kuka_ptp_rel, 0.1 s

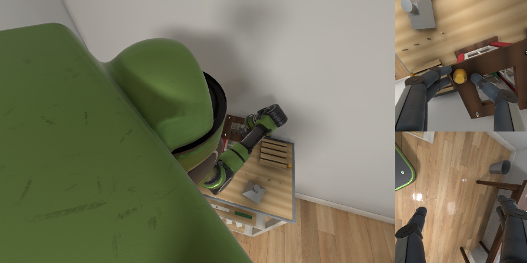R joints 21 -21 111 0 -105 0, 340 -317 110, 40 -15 -90, 85 -31 43, 126, tips 0 -75 146, 12 74 147, -12 74 147. L joints 21 15 88 -39 -103 -94, 503 446 208, 2 -3 -100, -43 90 -4, 36, tips 0 27 145, 12 -26 147, -12 -26 146. Torso joints 842. Base. Head 68 55. Camera 60 68 998, 22 54 -82, 93 -38 0

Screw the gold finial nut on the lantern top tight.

L: PTP_REL {A1 0.11, A2 0.06, A3 0.06, A4 0.19, A5 -0.43, A6 0.47}
L: GRIP(26.3)
